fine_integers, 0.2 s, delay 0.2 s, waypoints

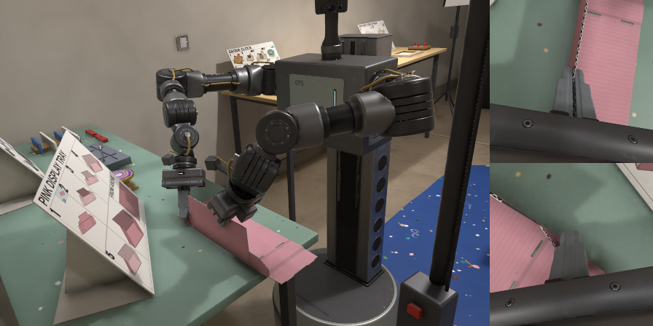R 641 -36 31, 43 43 -80, 71 -71 0, 0. L 638 147 88, 0 -60 -80, -100 -1 0, 1. Base. Camera 1030 733 533, -57 -72 -40, -75 65 -9
64091,-3578,3055,-25561,-10526,-8556,0,63790,14726,8812,18563,-18396,6217,119,0,0,0

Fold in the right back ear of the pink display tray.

61038,-1787,3022,-27015,-8015,-9022,43,63861,14780,8685,18559,-18406,6076,0,10,0,7
